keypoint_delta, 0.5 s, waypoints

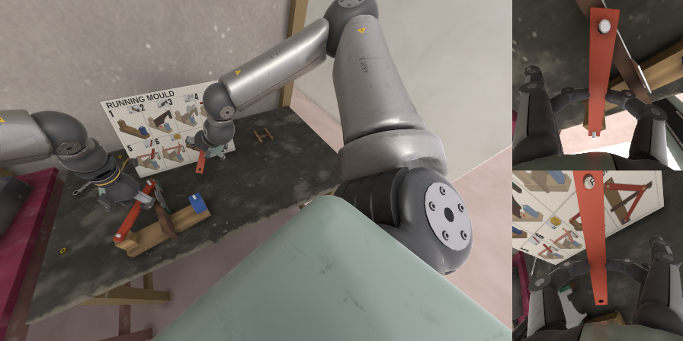R -192 449 459, -43 75 50, 89 45 9, 19, tips 0 -19 128, 23 81 144, 0 17 129, -23 77 145. L -369 498 244, -2 100 -2, 99 1 -13, 19, tips 0 19 128, 23 -87 141, 0 -17 130, -23 -87 141. Base. Camera 587, 0 79 62, 100 0 0

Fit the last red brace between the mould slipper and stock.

R499496498517514497492498496t500507497i500500500m500489495r500500500 L500500500486499503514499499t500500501i500499500m500501500r500499500 B500500500
